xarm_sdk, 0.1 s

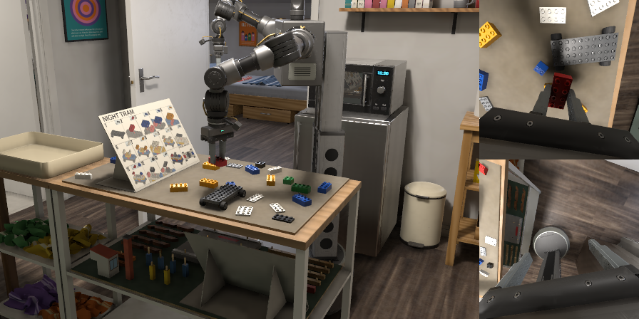R 404 -215 352, 0 0 -100, 0 -100 0, 110. L 398 610 135, 0 -3 -100, 76 65 -1, 31. Base. Camera 365 2262 637, -3 -96 -29, -100 3 0
right.set_servo_cartesian([403.9, -215.0, 351.5, -180.0, 0.0, -0.1])
right.set_gripper_position(850)
left.set_servo_cartesian([398.2, 610.4, 135.0, -179.1, 1.4, 130.7])
left.set_gripper_position(237)
base.move(0.0, 0.0, 0.0)

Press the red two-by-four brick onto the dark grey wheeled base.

right.set_servo_cartesian([403.9, -215.3, 351.5, -180.0, 0.0, -0.1])
left.set_servo_cartesian([386.8, 663.7, 110.8, -179.5, 0.3, 142.7])
left.set_gripper_position(158)
